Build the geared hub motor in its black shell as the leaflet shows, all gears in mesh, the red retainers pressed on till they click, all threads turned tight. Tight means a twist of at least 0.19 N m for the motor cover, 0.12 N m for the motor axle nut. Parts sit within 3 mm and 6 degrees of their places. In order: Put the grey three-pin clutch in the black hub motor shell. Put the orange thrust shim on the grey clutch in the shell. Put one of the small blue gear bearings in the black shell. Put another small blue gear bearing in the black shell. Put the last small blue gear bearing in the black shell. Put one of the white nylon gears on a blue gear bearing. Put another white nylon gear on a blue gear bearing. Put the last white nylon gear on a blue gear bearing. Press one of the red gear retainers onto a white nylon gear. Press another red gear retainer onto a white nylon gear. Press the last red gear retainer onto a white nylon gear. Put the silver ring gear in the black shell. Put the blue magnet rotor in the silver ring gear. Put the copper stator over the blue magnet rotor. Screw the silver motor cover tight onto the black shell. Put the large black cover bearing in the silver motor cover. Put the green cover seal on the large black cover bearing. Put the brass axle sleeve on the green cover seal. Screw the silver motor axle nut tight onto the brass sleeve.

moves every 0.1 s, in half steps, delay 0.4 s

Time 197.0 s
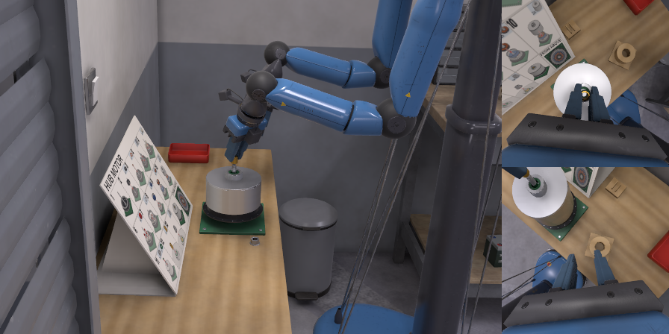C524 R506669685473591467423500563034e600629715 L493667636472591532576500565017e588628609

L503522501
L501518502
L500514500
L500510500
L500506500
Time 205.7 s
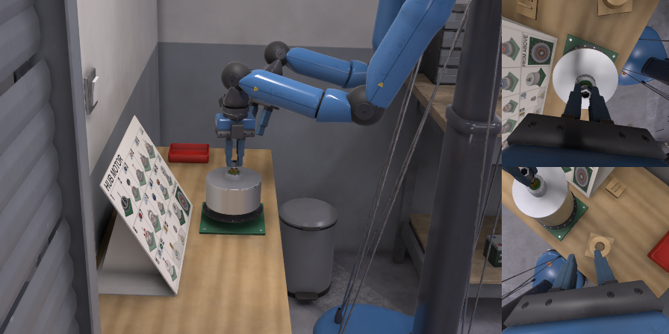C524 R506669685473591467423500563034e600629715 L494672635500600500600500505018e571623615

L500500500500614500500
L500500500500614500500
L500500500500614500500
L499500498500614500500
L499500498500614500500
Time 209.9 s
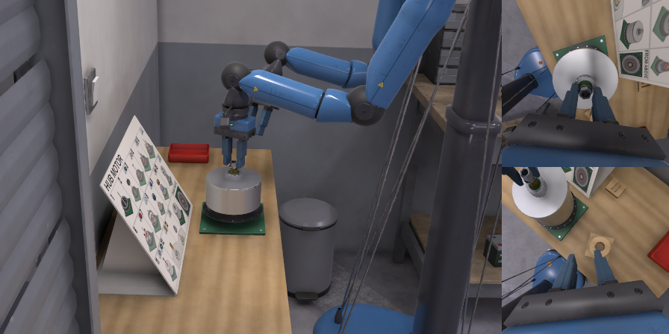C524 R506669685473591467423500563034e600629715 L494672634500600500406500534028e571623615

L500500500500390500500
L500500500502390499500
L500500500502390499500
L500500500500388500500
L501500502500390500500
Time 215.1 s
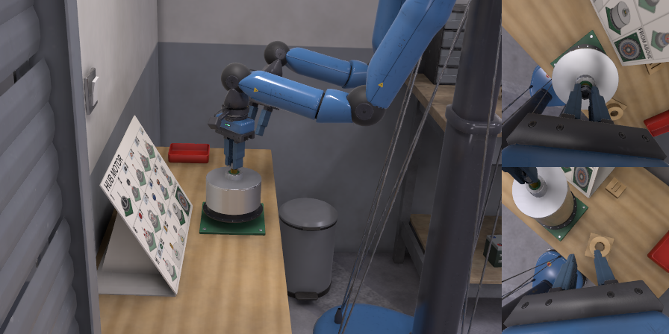C524 R506669685473591467423500563034e600629715 L494673635500600500437500577018e571623615

L500500500500514500500
hold
hold
L499500498500500500510
hold
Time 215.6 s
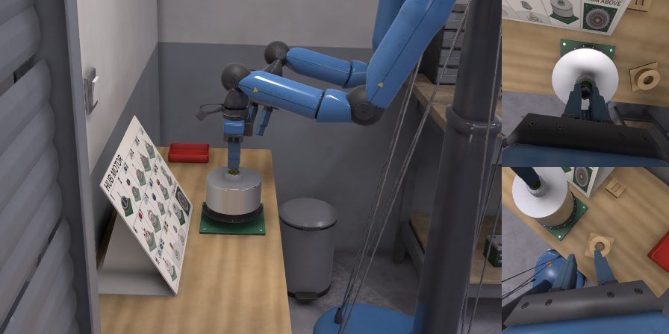C524 R506669685473591467423500563034e600629715 L494673635500600500505500600018e571623615

hold
hold
L500500500
hold
L501498502500494500500
L500498500500466500500
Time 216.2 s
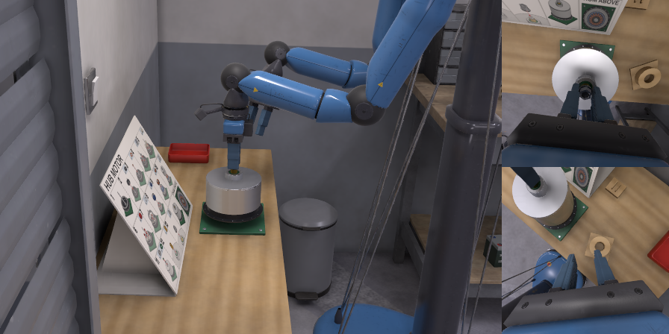C524 R506669685473591467423500563034e600629715 L494673635500600500508500600028e571623615

L500496500500434500500
L502498499500410500500
L502498499500396500500
L502500499500390500500
L500500500500390500500
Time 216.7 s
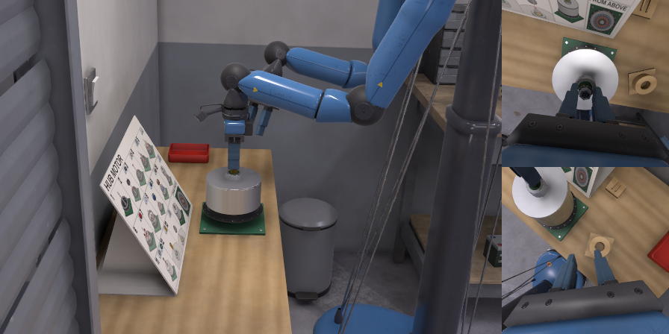C524 R506669685473591467423500563034e600629715 L494673635500600500497500600028e571623615

L500500500500390500500
L500498500500390500500
L503498501500388500500
L503500501500388500500
L500500500500390500500
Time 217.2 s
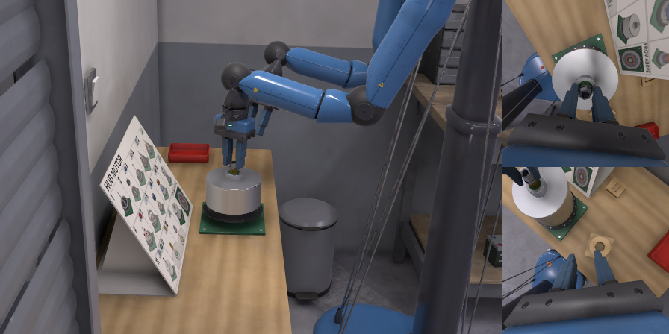C524 R506669685473591467423500563034e600629715 L494673634500600500415500553028e571623615

L500500500502390499500
L500500500502390499500
L500500500500390500500
L501498502500390500500
L501498502500390500500
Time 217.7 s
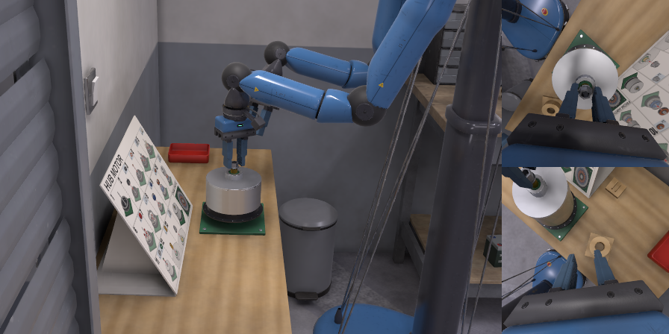C524 R506669685473591467423500563034e600629715 L494673634499600500413499451028e572623615

L500500500500390500500
L500500500500388500500
L500500500502390499500
L500498500502390499500
L500498500500390500500
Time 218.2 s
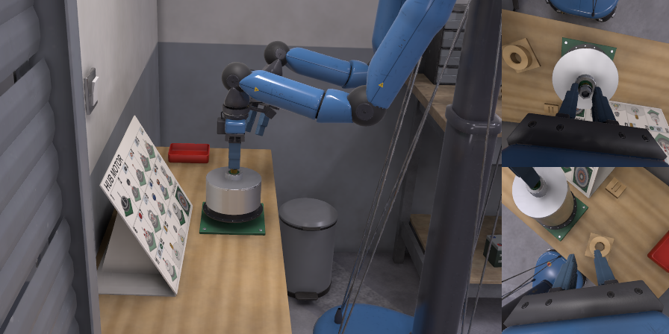C524 R506669685473591467423500563034e600629715 L494672635500600500511500401028e572623615

L498500501500390500500
L500500500500388500500
L500500500500392500500
L500502500500412500500
L500502500500434500500
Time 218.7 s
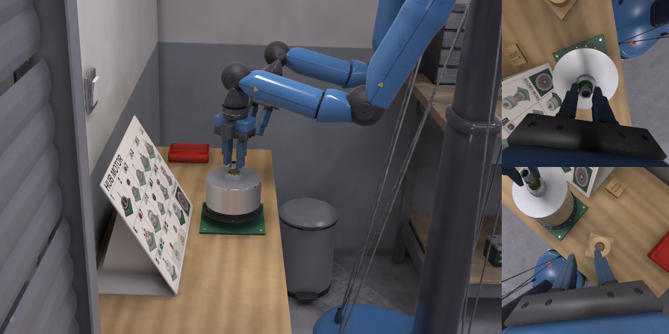C524 R506669685473591467423500563034e600629715 L494672635500600500592500461028e571623615

L500500500500464500500
L500500500500488500500
hold
hold
L500500500500502500472
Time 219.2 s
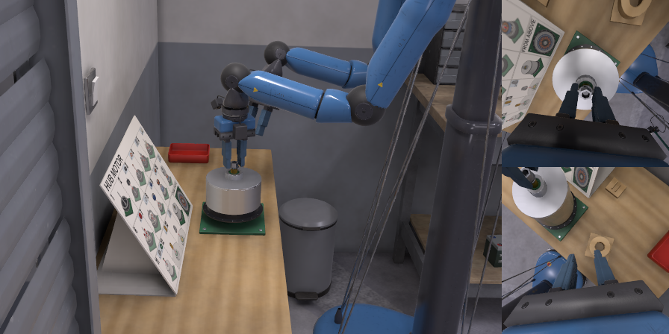C524 R506669685473591467423500563034e600629715 L494673635500600500591500541028e571623615

hold
L502498499500500500500
hold
hold
hold
L500498500500506500500
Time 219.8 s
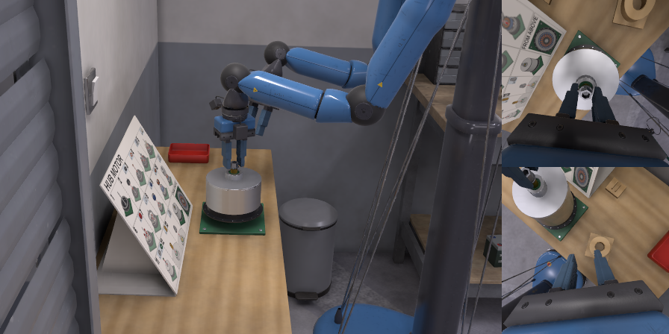C524 R506669685473591467423500563034e600629715 L494673635500600500590500543024e571623615

L500498500500532500500
L500498500500564500500
L500498500500590500500
L500498500500604500500
L500498500501610502500
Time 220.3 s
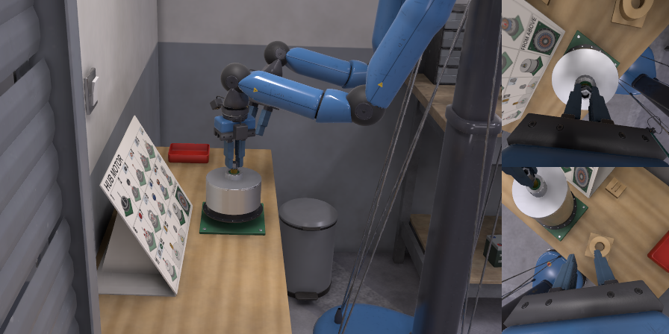C524 R506669685473591467423500563034e600629715 L494673635500600500592500538018e571623615

L499498498501610502500
L499498498500610500500
L499498498500610500500
L499498498501610502500
L499498498501610502500
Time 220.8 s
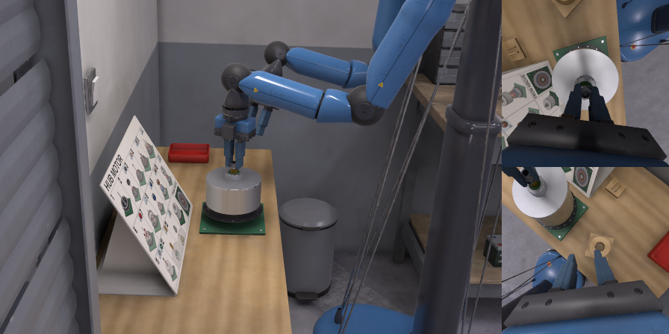C524 R506669685473591467423500563034e600629715 L494673635500600500586500449018e571623615

L499498498500610500500
L499498498500610500500
L499498498501610502500
L499498498500610500500
L499498498500610500500
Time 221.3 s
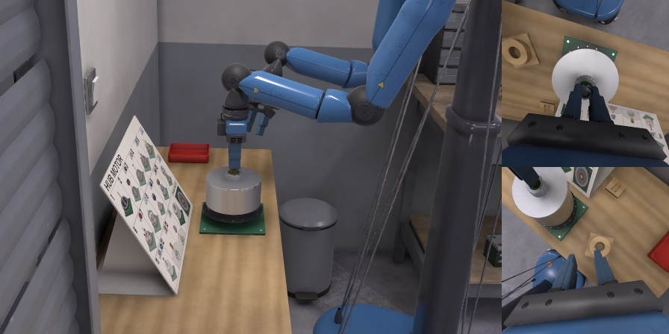C524 R506669685473591467423500563034e600629715 L494673635500600500498500400018e571623615

L499498498501610502500
L499498498500610500500
L500498500500610500500
L500498500500610500500
L500498500500610500500
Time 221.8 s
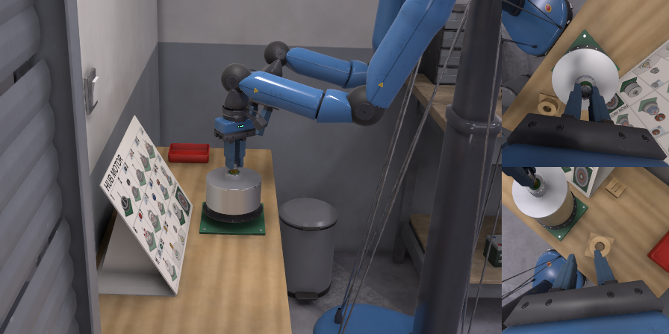C524 R506669685473591467423500563034e600629715 L494673634500600500412500453018e571623615

L500498500500610500500
L500498500500610500500
L500498500500610500500
L500498500500606500500
L500498500500592500500
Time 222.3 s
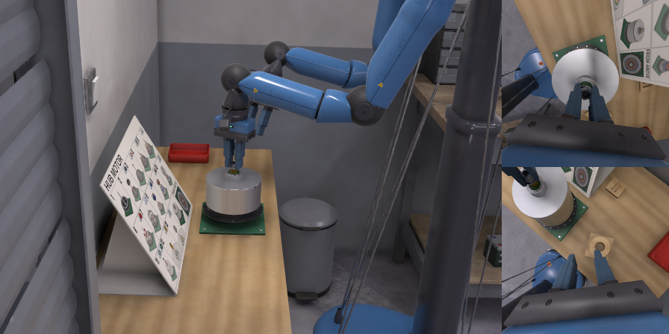C524 R506669685473591467423500563034e600629715 L494673634500600500416500554018e571623615

L500498500500572500500
L500498500500542500500
hold
hold
hold
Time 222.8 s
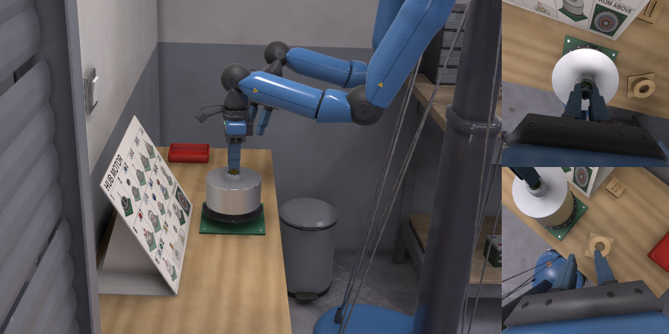C524 R506669685473591467423500563034e600629715 L494673635500600500497500600018e571623615

hold
hold
hold
hold
L500496500500500500510
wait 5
L502500499500482500500
L502498499500450500500
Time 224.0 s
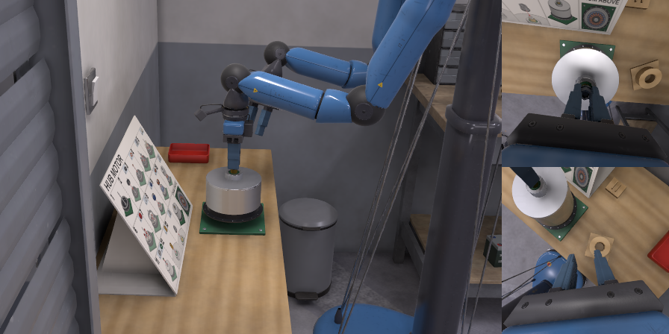C524 R506669685473591467423500563034e600629715 L494673635500600500508500600018e571623615

L502498499500420500500
L502498499500402500500
L502500499500394500500
L500500500500390500500
L500500500500388500500
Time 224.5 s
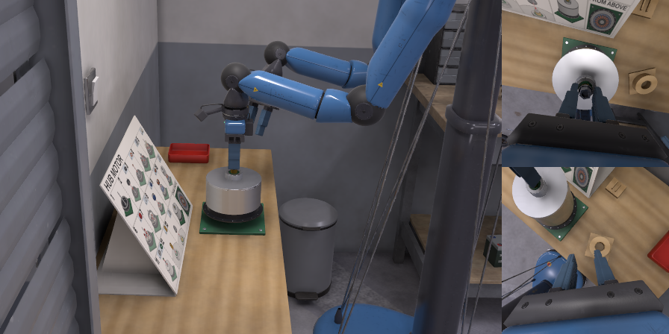C524 R506669685473591467423500563034e600629715 L494673635500600500490500600028e571623615

L500498500500390500500
L502500499500390500500
L502500499500390500500
L501500502500388500500
L501498502500388500500
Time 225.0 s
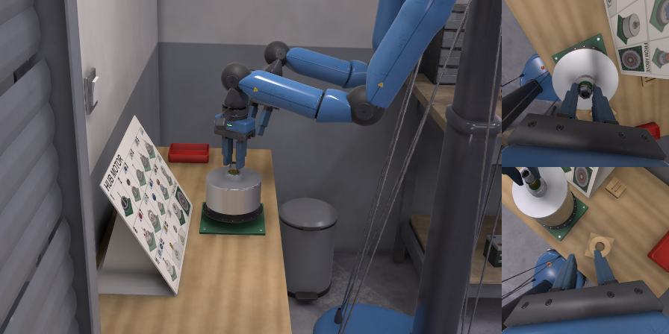C524 R506669685473591467423500563034e600629715 L494673634500600500410500544028e571623615

L500498500500390500500
L500500500500390500500
L500500500500390500500
L501500502500390500500
L501498502500390500500
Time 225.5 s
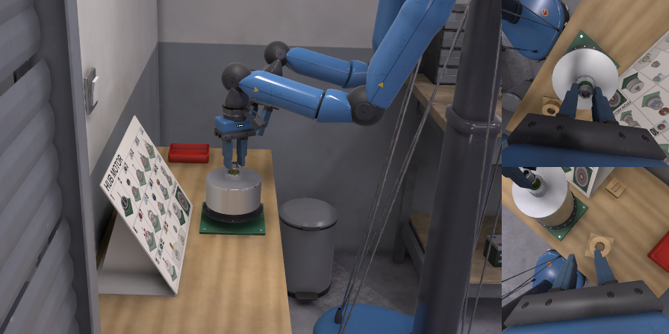C524 R506669685473591467423500563034e600629715 L494673634500600500412500452028e571623615

L500498500500390500500
L500500500500390500500
L500500500500388500500
L500500500501388502500
L500500500501390502500
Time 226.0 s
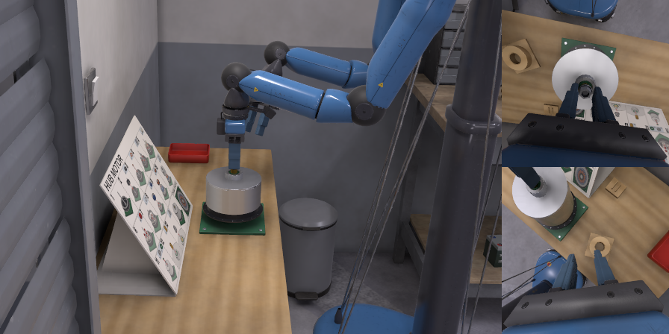C524 R506669685473591467423500563034e600629715 L494673635500600500500500400028e571623615

L500500500500390500500
L500498500500390500500
L500500500500400500500
L500502500500420500500
L500502500500448500500
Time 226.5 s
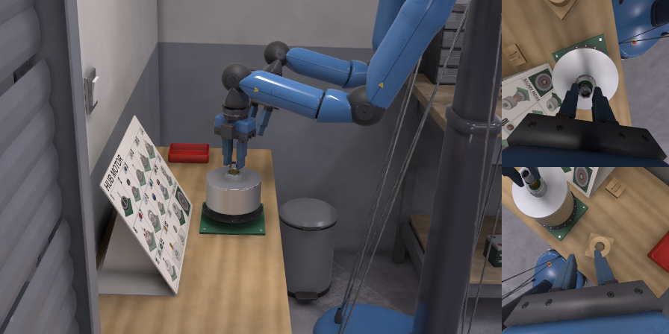C524 R506669685473591467423500563034e600629715 L494673635500600500592500461028e572623615

L500500500500478500500
hold
hold
L500500500500502500472
hold
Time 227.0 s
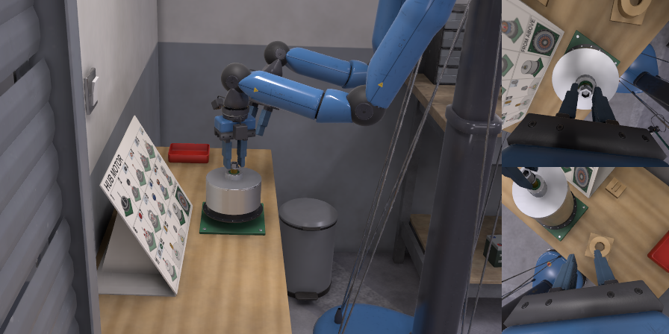C524 R506669685473591467423500563034e600629715 L494673635500600500591500541028e571623615

hold
hold
hold
hold
L500498500500504500500
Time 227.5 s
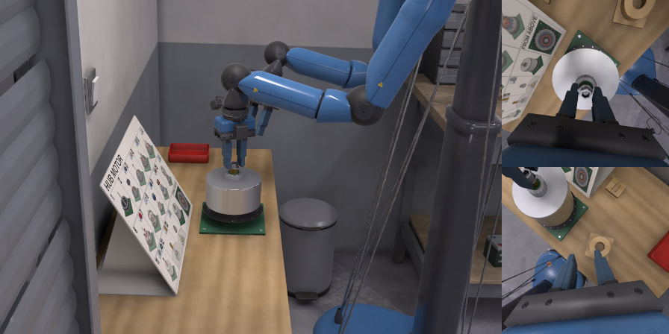C524 R506669685473591467423500563034e600629715 L494673635500600500591500542028e571623615

L500498500500532500500
L500500500500566500500
L500500500501590502500
L500500500501604502500
L500500500500608500500
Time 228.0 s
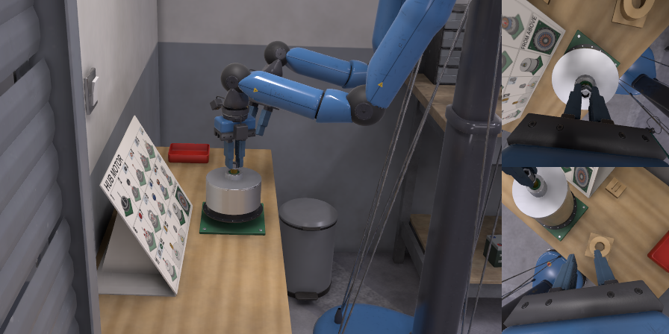C524 R506669685473591467423500563034e600629715 L494673635500600500591500542018e571623615

L500500500500610500500
L502500499500610500500
L502500499500610500500
L502500499500610500500
L502500499500610500500
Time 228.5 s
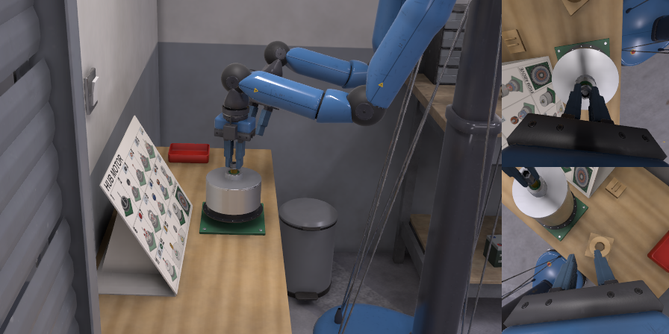C524 R506669685473591467423500563034e600629715 L494673635500600500595500468018e571623615

L502500499500610500500
L502500499500610500500
L502500499500610500500
L502500499500610500500
L501500497500610500500
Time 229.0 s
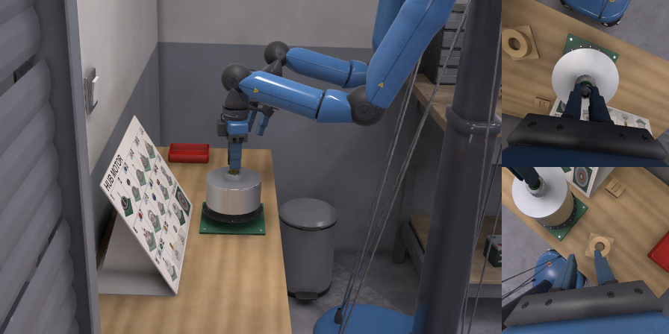C524 R506669685473591467423500563034e600629715 L494673635500600500508500400018e571623615

L501500497500610500500
L501500497500610500500
L499500498500610500500
L499500498500610500500
L499500498500610500500
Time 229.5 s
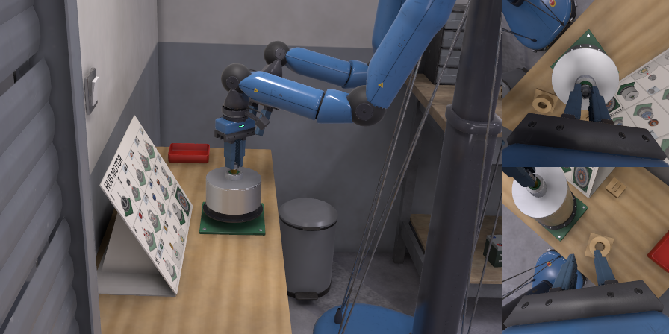C524 R506669685473591467423500563034e600629715 L494673635500600500417500444018e571623615

L499500498500610500500
L499500498500610500500
L499500498500610500500
L499500498500608500500
L499500498500592500500
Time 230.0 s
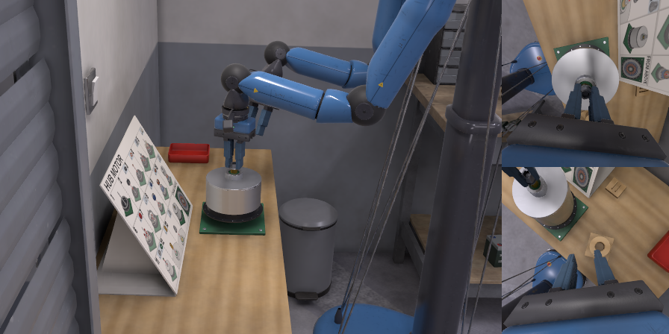C524 R506669685473591467423500563034e600629715 L494673635500600500407500536018e571623615

L499500498500572500500
L499500498500540500500
L499498498500514500500
hold
hold
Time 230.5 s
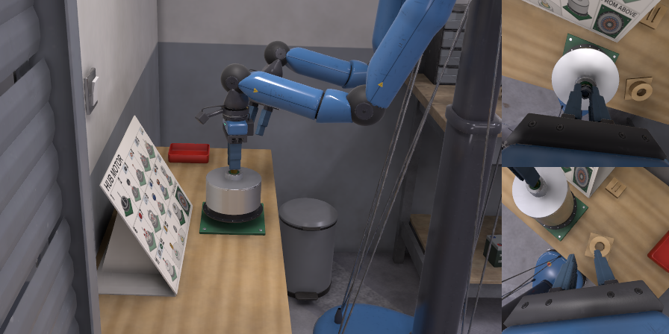C524 R506669685473591467423500563034e600629715 L494673635500600500490500600018e571623615

L499498498500498500510
hold
hold
hold
L500500500500494500500
L500498500500468500500
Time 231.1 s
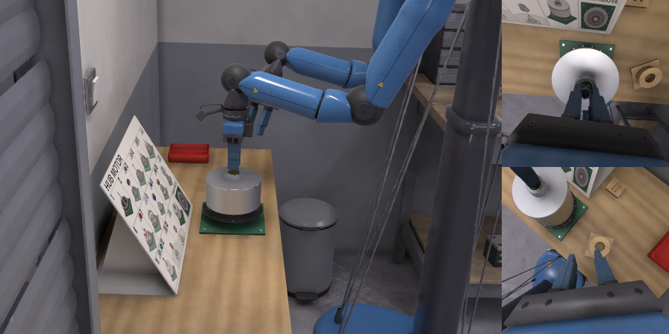C524 R506669685473591467423500563034e600629715 L494673635500600500509500600018e571623615

L501498502500436500500
L501498502500412500500
L502498499500400500500
L502498499500396500500
L500500500500396500500
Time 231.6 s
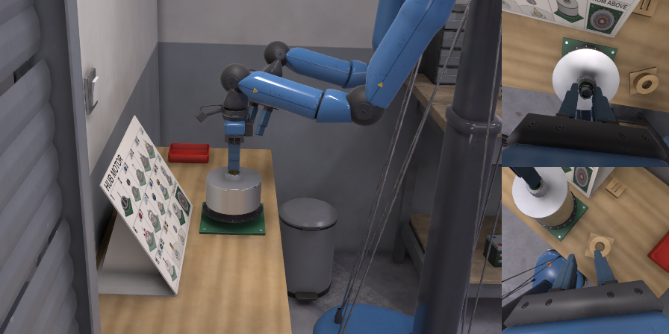C524 R506669685473591467423500563034e600629715 L494673634500600500498500600028e571623615

L500500500500394500500
L500500500500394500500
L502500499500394500500
L502498499500394500500
L500498500500394500500
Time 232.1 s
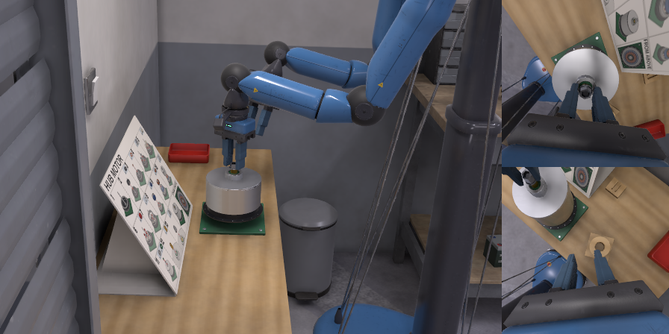C524 R506669685473591467423500563034e600629715 L494673634500600500413500549028e571623615

L501500502500394500500
L501500502500394500500
L500500500500394500500
L500498500500396500500
L500498500500396500500
